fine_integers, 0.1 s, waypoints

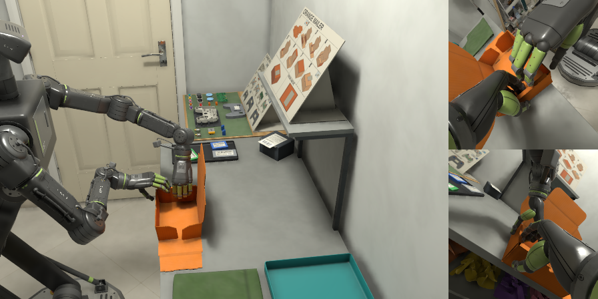R 440 73 823, 54 3 -84, 84 4 54, 60, tips 15 9 125, 21 84 125, 4 84 125, -12 85 122, -28 87 109. L 515 86 808, -2 22 -98, 19 96 21, 16, tips 15 -34 124, 21 -66 126, 5 -65 124, -12 -62 121, -27 -67 109. Base. Camera 476 -1337 1850, 13 85 -52, 99 -16 -1
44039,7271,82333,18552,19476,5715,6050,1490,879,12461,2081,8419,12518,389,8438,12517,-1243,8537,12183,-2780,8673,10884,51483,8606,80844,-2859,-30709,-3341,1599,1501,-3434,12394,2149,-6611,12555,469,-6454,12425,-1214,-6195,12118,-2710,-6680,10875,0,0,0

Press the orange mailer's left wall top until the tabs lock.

43645,7151,84030,18753,19691,5139,4619,1494,784,12462,2028,5654,12071,390,8597,12518,-1245,8627,12182,-2790,8751,10899,51546,8968,85284,-1124,-31257,-743,4051,1501,-2052,12420,2147,-7510,12505,479,-7360,12473,-1219,-7394,12133,-2715,-7597,10927,7,-10,1
